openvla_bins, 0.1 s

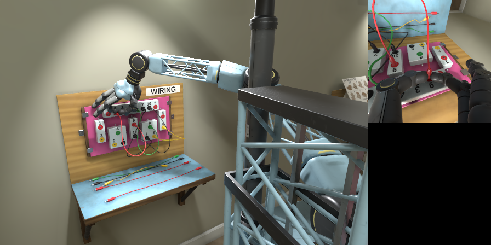R -304 -42 1121, -49 73 47, -80 -17 -58, 4, tips 0 -16 159, 30 95 177, 0 12 161, -30 95 177. Base. Camera 1342, -1 -96 -29

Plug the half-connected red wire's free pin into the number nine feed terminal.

127 127 129 128 128 128 0 128 128 128 128 128 128 128 128 128 128 128 128 128 128 128
